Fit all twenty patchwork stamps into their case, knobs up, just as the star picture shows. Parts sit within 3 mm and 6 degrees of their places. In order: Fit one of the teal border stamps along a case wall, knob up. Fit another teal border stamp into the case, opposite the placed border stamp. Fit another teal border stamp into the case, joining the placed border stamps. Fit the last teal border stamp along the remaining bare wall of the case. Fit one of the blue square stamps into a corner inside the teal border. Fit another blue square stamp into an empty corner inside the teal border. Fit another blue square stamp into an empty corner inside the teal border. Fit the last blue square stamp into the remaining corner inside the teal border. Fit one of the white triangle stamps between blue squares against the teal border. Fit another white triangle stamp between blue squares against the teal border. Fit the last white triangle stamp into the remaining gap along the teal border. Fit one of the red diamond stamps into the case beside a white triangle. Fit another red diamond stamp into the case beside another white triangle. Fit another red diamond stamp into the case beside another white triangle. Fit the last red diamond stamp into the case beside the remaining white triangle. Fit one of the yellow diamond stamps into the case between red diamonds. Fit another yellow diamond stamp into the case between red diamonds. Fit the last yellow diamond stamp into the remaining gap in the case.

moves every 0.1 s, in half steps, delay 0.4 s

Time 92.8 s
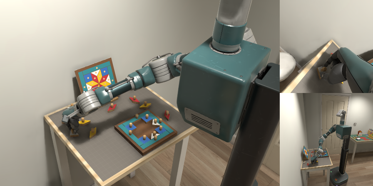C537 R434722476500600500421500562006t515532625i515563626m506544574r490540566l478539560e528655497

R502494498
R500482498t500510497i501491497m500500497r500500497
R500470498m500500497r500500497l501500497
R502460498t500509498m500500497
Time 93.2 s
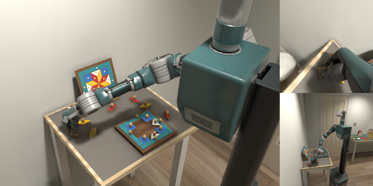C537 R434722476500600500421500562002t515534625i516560626m506544574r490540566l478539560e527655497

R504454499t501509498m500500497r500500497l500500498e497480519
R514456502502492500500e506478529
R529462506502484500500m500500497r499501498l500501498
R550474511500474500500
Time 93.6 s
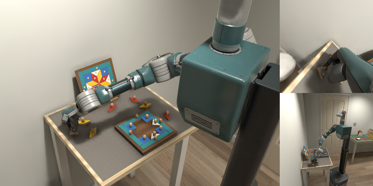C537 R434720476500600500421500562001t515535624i516559625m507544571r491540563l479539557e527655498

R567484515500466500500
R573492516500462500500m500500499r500501499l500501499
R571496516500462500500
R571500516500462498500e572474554
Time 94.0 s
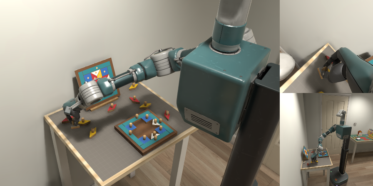C537 R436711477500600501419499558001t515535625i516559625m507544567r491540559l479539554e530651505

R571502516500462498500e572468550
R571500516498462500500e575468546
R571500516498462500500e572466540
R571498516500462500500e568462535
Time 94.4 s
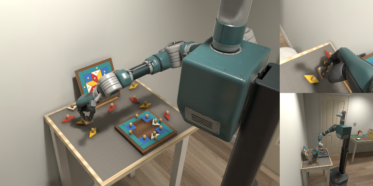C537 R452708481499600501406499533001t515535625i516559625m507544565r490541558l478541552e545648518

R571498514500462500500e565458531
R571500514500462500500
R571500516500462500500
R571500516500462498500
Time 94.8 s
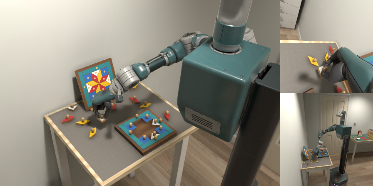C537 R468708485499600500400499505001t515535625i516559625m507544565r490541558l478541552e561641528

R573500516500462498500
R571502516500462498500
R569504514500462500500
R554508510500470500500e525462506
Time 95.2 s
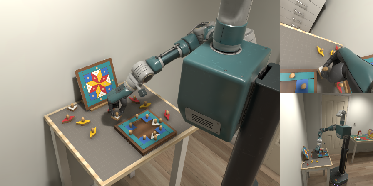C537 R481708488499600500402499480001t515535625i516559625m507544565r490541558l478541552e575632533

R537512507500480500500
R518510501500488500500
R508504497
R502500498500498498500
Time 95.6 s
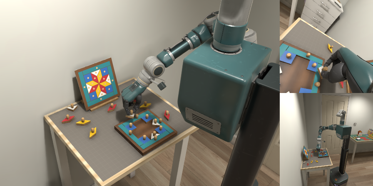C537 R497708492499600500411499454001t515535625i516559625m507544565r490541558l478541552e585622536

R501498496500500498500t502509498r500501499
hold
hold
R499512496502504498500
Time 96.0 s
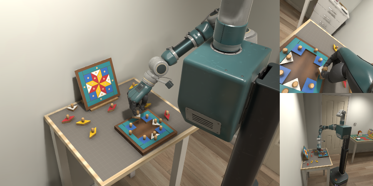C537 R504710494498600499418498442001t515535625i516559625m507544565r490541558l478541552e587619537

R499526494501506494500
R501530494
R501528496
R502524498502500500500
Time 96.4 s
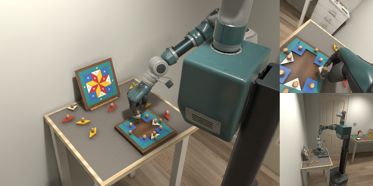C537 R504710494499600499418499442001t515535625i516559625m507544565r490542557l478541552e587619537

R502520498
R499516496
R498514498
R498508498
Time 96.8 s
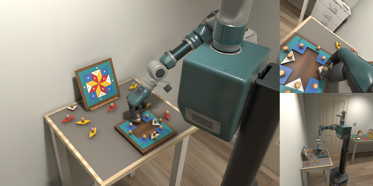C537 R504715494502600499417501444001t515535625i516559625m507544565r490542557l478541552e584622536

hold
hold
hold
hold
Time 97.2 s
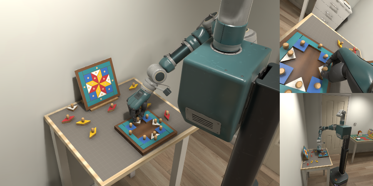C537 R504720494502600500417502444001t515535625i516559625m507544565r490542557l478541552e583624536

R502500498t501505499i501496499
R502502498t500501500i500499500
Rt500499500i500501500
Rt500498500i500501500
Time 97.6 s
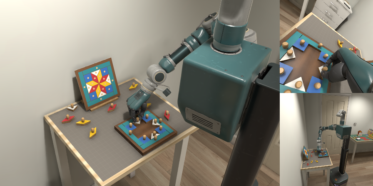C537 R504720494502600500417502444001t515535625i516559625m507544565r490542557l478541552e582624536

R499500496t500498500i500502500
Rt500497500i499503500
R499490496t500491499i499510499m500499503r500498502l500499502
R501478496t500492499i499511499m500498504r500499504l500499504
R501468496t500495499i500506500m500498504l500499503
R497464494i500499501m499500506r500500502
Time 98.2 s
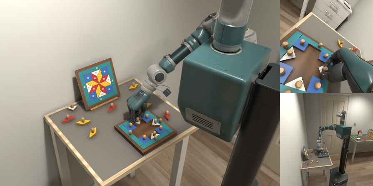C537 R504720495502600500417502444004t515533625i516561626m507544565r490542557l478541552e582624536

R480470487502504502500r500500502l500500502
R458482478505510503500m500500502
R432492465509516505500m500501502r500500502
R411496458511520506500r500500502l501500502
